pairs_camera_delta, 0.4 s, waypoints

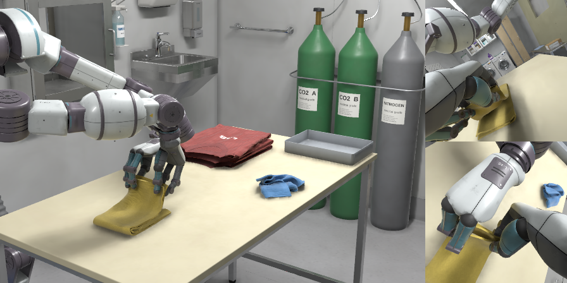R -155 146 1855, -26 96 -14, 47 25 85, 2, tips 21 35 154, 30 57 153, 6 59 154. L -241 133 1895, -26 95 -14, 47 26 84, 3, tips 22 -59 151, 30 -81 155, 6 -84 154. Base. Camera 764, 0 -96 -29

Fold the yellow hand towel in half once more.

R: position x=+1 y=+13 z=+9 rotation rx=-3.3 ry=-0.9 rz=+1.8 grip=-2 thumb thumb_x=+1 thumb_y=+19 thumb_z=-5 index index_x=-1 index_y=-7 index_z=-3 middle middle_x=+0 middle_y=-4 middle_z=-2 | L: position x=+2 y=+14 z=+9 rotation rx=-2.7 ry=-1.1 rz=+1.7 grip=-3 thumb thumb_x=+1 thumb_y=-9 thumb_z=-3 index index_x=+0 index_y=+12 index_z=-3 middle middle_x=+0 middle_y=+2 middle_z=-1 | base forward=+0 left=+0 turn_left=+0.0
